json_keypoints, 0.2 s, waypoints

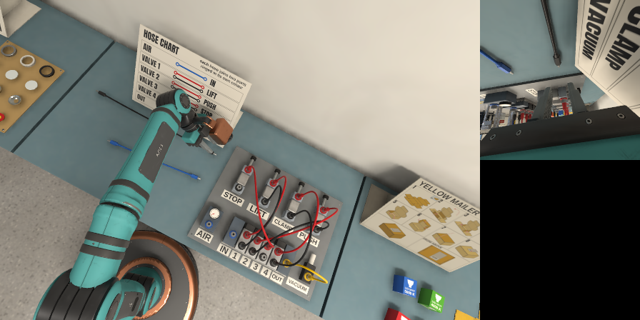R 641 175 82, 19 -62 -76, 95 33 -3, 30. Base. Camera 369 -26 961, 33 9 -94, 68 -72 17
{"arm": {"points": [618.8, 248.8, 173.4, 617.3, 166.6, 82.5, 664.9, 183.0, 80.8]}, "base": [0.0, 0.0, 0.000]}

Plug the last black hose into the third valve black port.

{"arm": {"points": [619.5, 254.7, 168.2, 617.4, 173.5, 76.3, 665.6, 188.0, 76.1]}}
